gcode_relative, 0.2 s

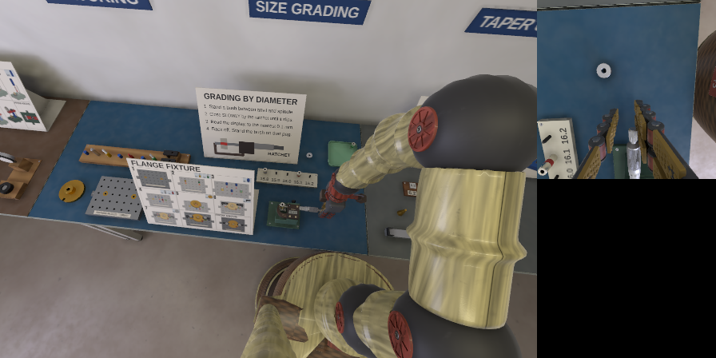R 351 73 63, -1 1 -100, -99 -16 0, 26. Camera 33 209 941, 40 11 -91, 27 -96 0

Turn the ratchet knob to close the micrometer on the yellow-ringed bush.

G91 G1 X-0.3 Y0.3 Z6.3 A0.0 B0.0 C0.0 S25.6
